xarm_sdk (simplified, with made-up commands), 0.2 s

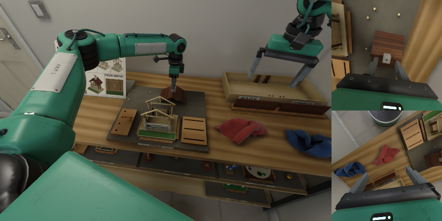R 624 -99 314, 1 0 -100, 0 100 0, 110. L 717 273 118, 0 1 -100, 95 31 0, 50. Camera 129 36 573, 62 30 -72, 44 -90 0
right.set_servo_cartesian([624.0, -99.4, 313.9, 179.9, 0.3, 180.0])
right.set_gripper_position(850)
left.set_servo_cartesian([717.2, 273.3, 117.6, 179.8, -0.3, 108.3])
left.set_gripper_position(386)

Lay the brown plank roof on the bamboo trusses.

right.set_servo_cartesian([624.1, -99.5, 313.8, 179.9, 0.3, 180.0])
left.set_servo_cartesian([717.3, 273.3, 97.9, 179.8, -0.3, 108.3])
